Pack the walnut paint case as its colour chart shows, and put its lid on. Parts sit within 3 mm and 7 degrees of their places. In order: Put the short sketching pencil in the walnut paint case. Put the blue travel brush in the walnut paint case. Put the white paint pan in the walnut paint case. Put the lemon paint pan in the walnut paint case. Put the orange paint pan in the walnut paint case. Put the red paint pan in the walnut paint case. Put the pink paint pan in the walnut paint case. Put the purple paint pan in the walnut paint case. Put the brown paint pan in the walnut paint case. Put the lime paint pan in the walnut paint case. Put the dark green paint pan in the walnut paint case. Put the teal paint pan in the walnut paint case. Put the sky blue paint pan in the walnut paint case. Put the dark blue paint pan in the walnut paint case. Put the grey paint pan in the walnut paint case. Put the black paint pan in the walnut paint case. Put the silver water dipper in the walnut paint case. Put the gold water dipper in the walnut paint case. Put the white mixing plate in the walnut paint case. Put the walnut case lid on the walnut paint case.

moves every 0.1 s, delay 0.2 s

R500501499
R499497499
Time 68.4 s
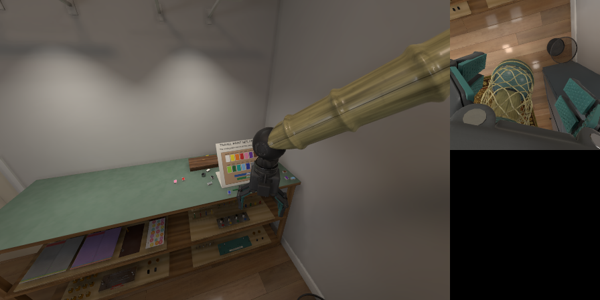C528 R528600341500600500597500476112e595471266 E514527

R499490499e502499514
R498482499e502490515
R498477499e502485515
R499478498e502486514
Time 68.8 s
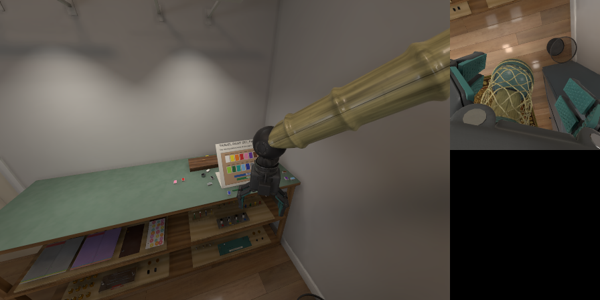C528 R528599341500600500597500476112e595471265 E514527

R500481499e502487515
R500488499e502492518
R499496499e502502517
Re502508515
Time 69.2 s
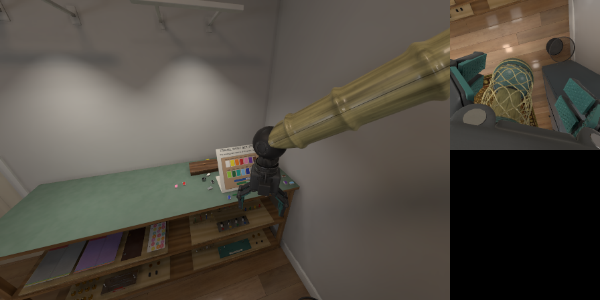C528 R528600341500600500597500476112e595471266 E514527

hold
hold
hold
B502500502
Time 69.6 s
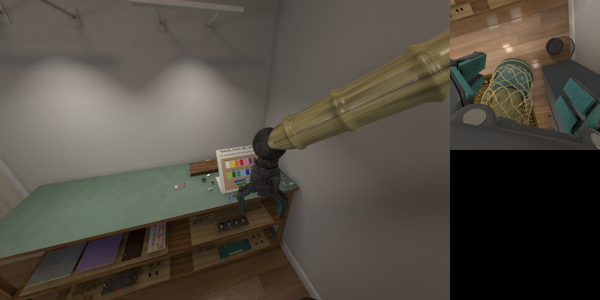C528 R528600341500600500597500476112e595471266 E514527

B507500508
B516500517
B525501527
R498502502 B534501536
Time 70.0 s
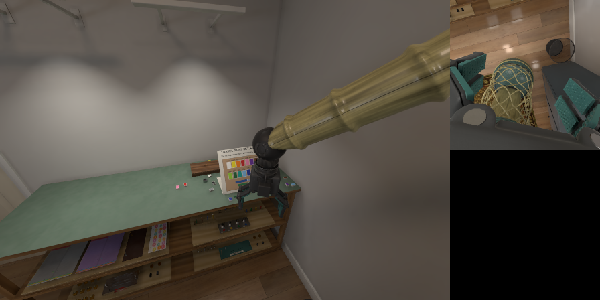C528 R528600341500600501597500476112e595471266 E514527

B542501544
B549502551
B556502558
B560503561
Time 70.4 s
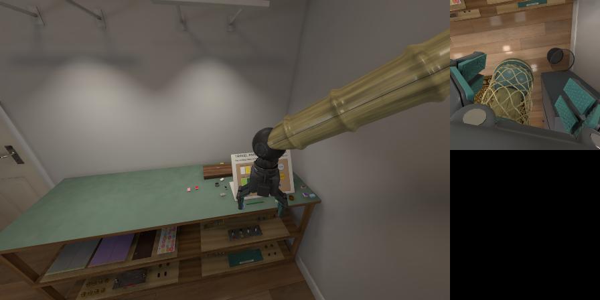C528 R527600341500600501597500476112e595471266 E514527

B564503566
B566504567
R498500499 B566504568
B565504566
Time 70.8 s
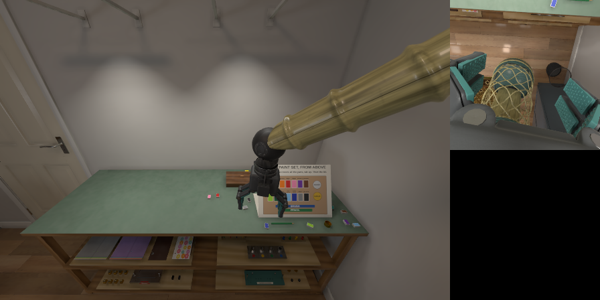C528 R527600341500600500597500476112e594471266 E514527

B564504565
B560503561
B556503556
B549503551
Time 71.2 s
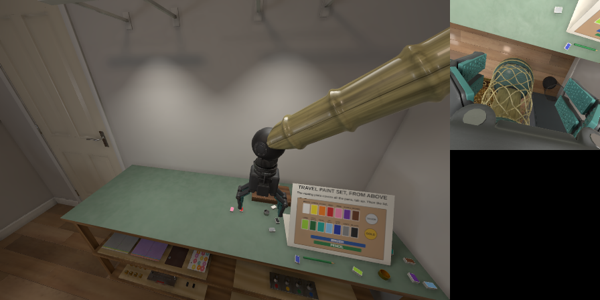C528 R527600342500600500597500476112e592471268 E514527

B543502544
B534502533
B526501525
R508505507 B517501516
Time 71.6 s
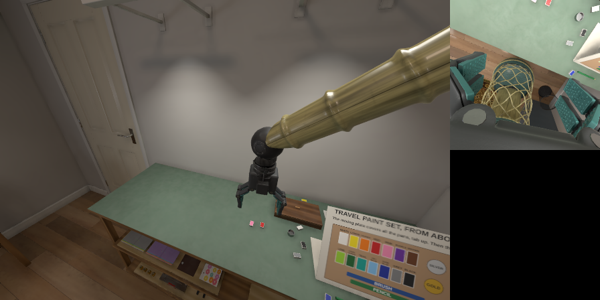C527 R529599346501600501597499476112e598472276 E514527

B508501507
hold
hold
hold
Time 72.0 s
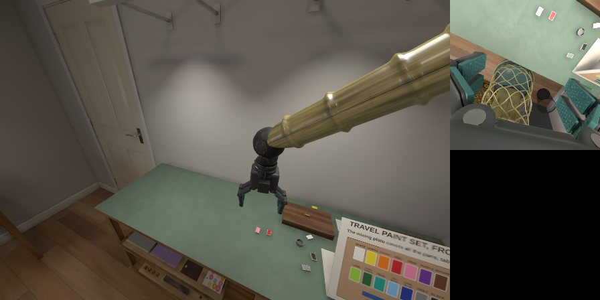C527 R529600347500600500597500476112e597473275 E514527

hold
hold
hold
hold
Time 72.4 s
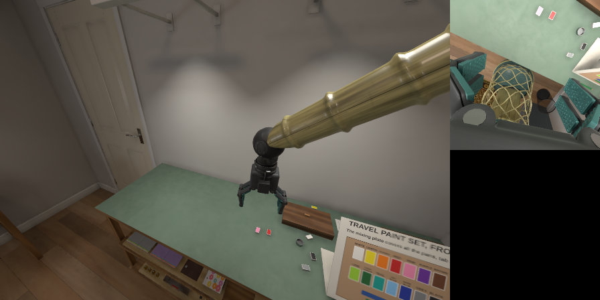C527 R529600347500600500597500476112e597473275 E514527

hold
hold
B500500500 E499501
E484507
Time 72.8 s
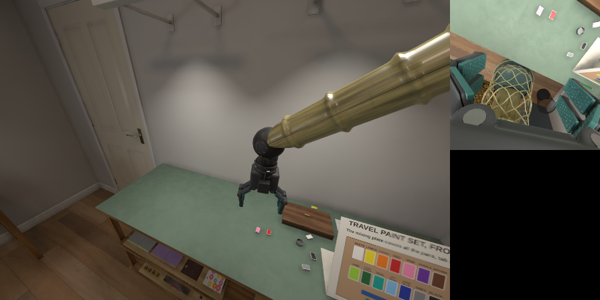C527 R529600347500600500597500476112e597473275 E514527

E456519
E422534
E392547
E374555
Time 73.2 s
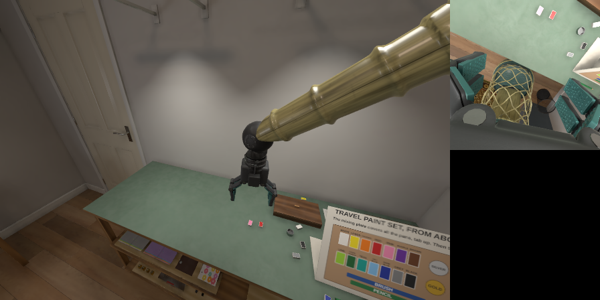C531 R512599350500600500600500490112e589471289 E506531

E373555
E389548
E420535
hold
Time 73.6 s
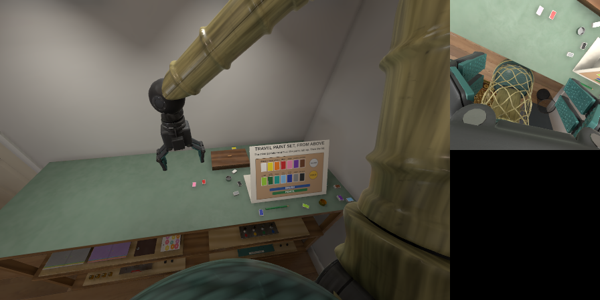C544 R449594342500600500591500541112e546467328 E476544

hold
hold
hold
hold
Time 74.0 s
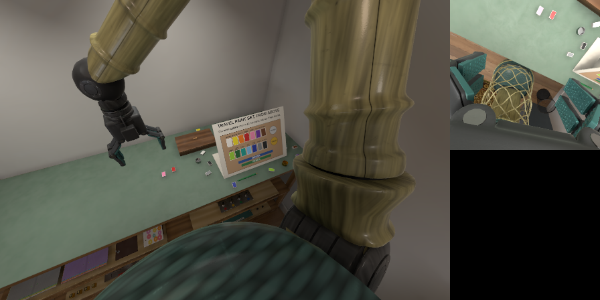C548 R432593334500600500584500555112e531465335 E467548

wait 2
R509505503500501500460
R519510506500504500460
R532516510500509500460
R542522513500514500460e520497497
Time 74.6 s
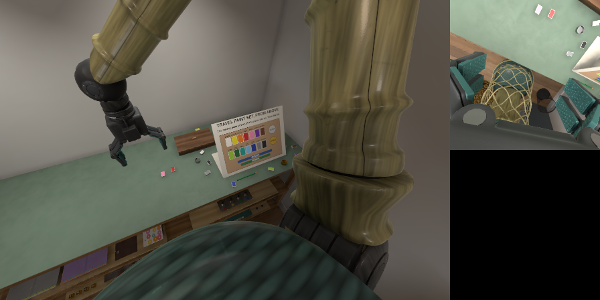C548 R436595335500600500585500553101e533465335 E467548

R546525515500519500460e521496496
R548526516500521500462e518495492
R550526516501523499500e514494490
R550526516501525499500e509493489
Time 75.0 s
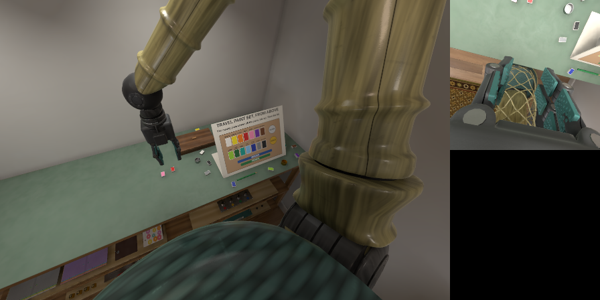C548 R455605341499600500596501529028e541464333 E467548

R549525516500526499500e504493489
R549526516500528499500e500494489
R549526516501528499500e496495491
R549526516501529499500
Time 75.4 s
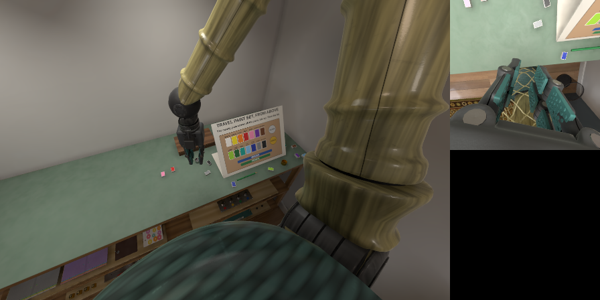C548 R476617348499600499600501491025e545462330 E467548

R548526516501528499500
R548527516501528499500
R547529515500527499500
R546532516500527499500
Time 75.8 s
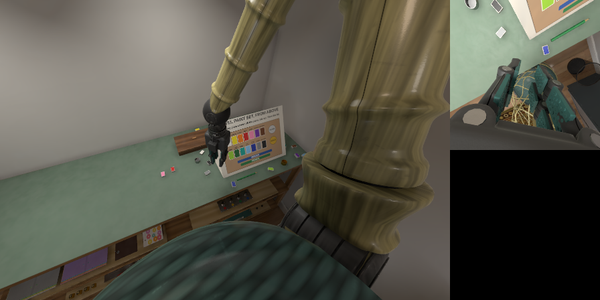C548 R497628355499600500587501451025e542462330 E467548

R543535515501526499500
R539539514501524499500
R534544511501522499500
R529547510500520499500
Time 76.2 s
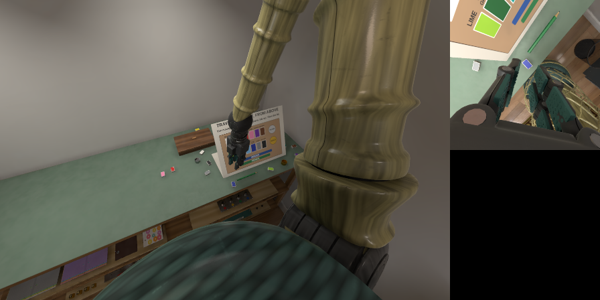C548 R516643361499600500562500422025e535469341 E467548

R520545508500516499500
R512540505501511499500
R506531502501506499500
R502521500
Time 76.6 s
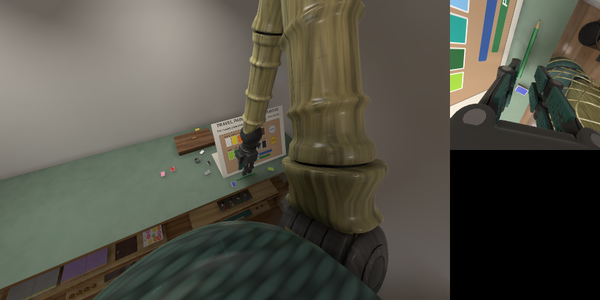C548 R525663365499600499542500409025e526485358 E467548

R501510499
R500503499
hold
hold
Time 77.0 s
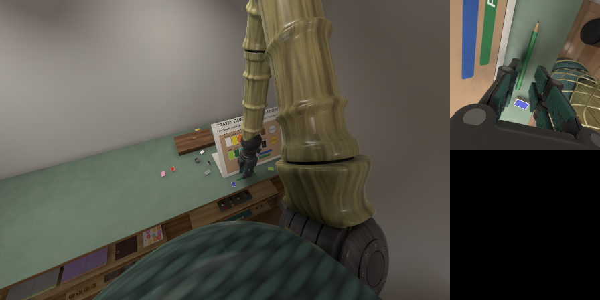C548 R526668365500600500540500408025e522491363 E467548

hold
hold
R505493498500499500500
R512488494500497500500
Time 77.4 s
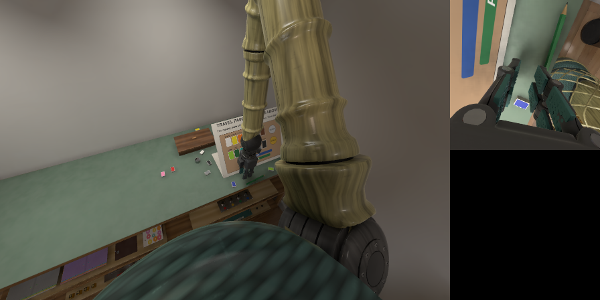C548 R526668365500600500540500408025e522490363 E467548

R521492489500495500500e510493495
R526499487500493500500e506501502
R521506490500495500500e501508507
R512510494e495512510
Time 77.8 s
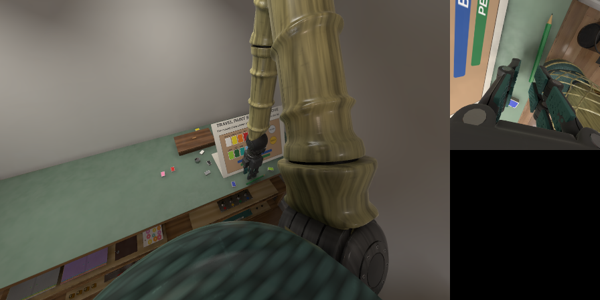C548 R534665361500600500547500412025e527488361 E467548

R505507497e494509506
R501502499e497503502
Re499500500
hold
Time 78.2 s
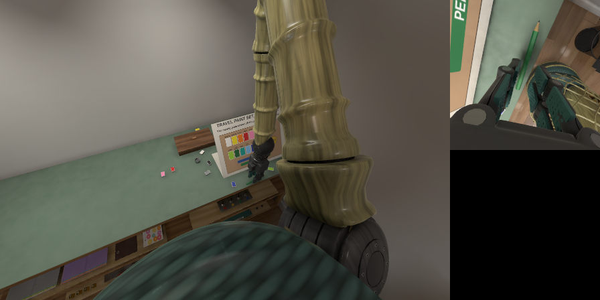C548 R538668359500600500548500412025e526491364 E467548

R500501500
R501508501
R501516503
R501519503
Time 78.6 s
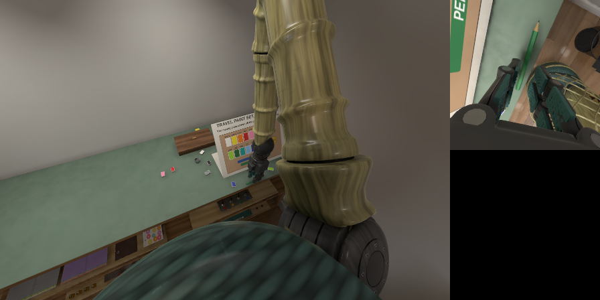C548 R538670360500600500548500412025e525493365 E467548

R501517502
R501511501
R501505500
R500501499
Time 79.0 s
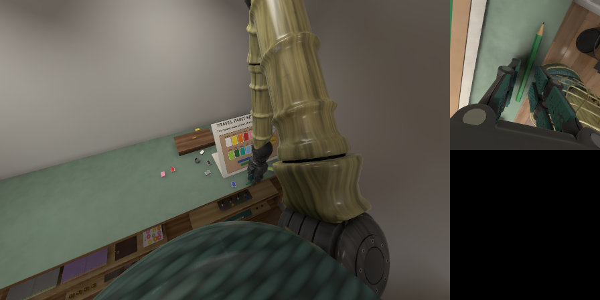C548 R538677361500600500548500412025e522500370 E467548

R500501499500500500475
hold
hold
hold
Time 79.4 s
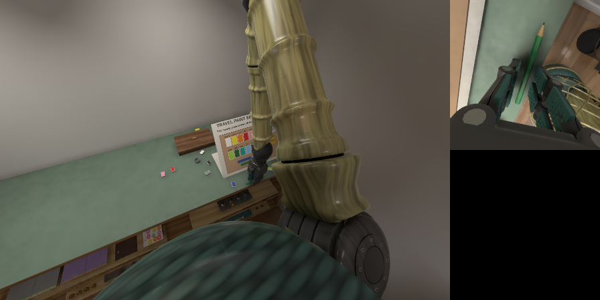C548 R538677361500600500548500412008e521501371 E467548

hold
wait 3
R499495500
R500489501
R501476507
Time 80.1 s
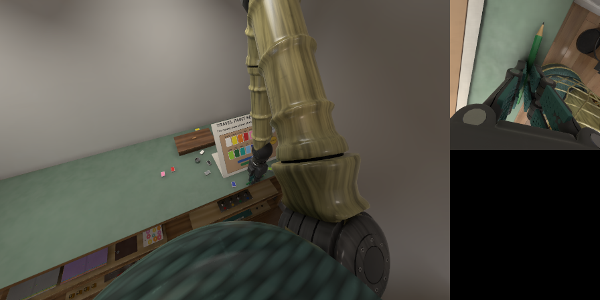C548 R538676360500600500548500412008e522500370 E467548

R503465514
R505458522
R506455528
R505453532
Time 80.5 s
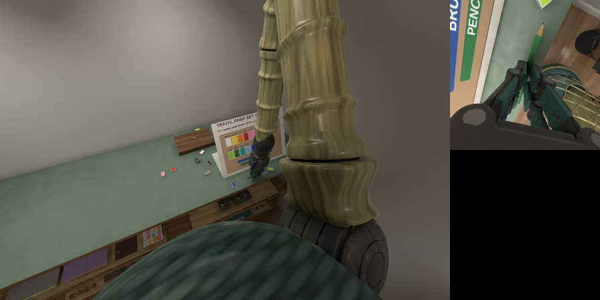C548 R540663366500600500548500412008e538485360 E467548

R505452534e564472460
R505450536e560479462
R505450536500501499500e549484465
R504450536500502499500e537488469
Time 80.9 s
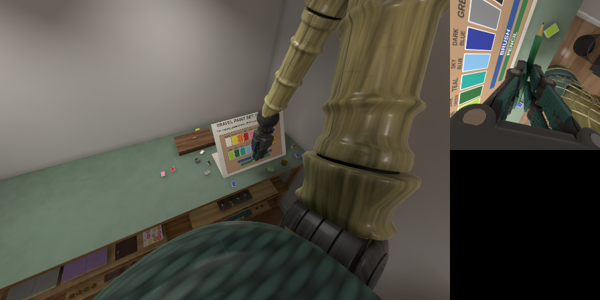C548 R542642381500600500548500412008e565473343 E467548

R503451536500503500500
R503451537500504500500
R503452539500504500500e515495484
R502454542500504499500e512499491
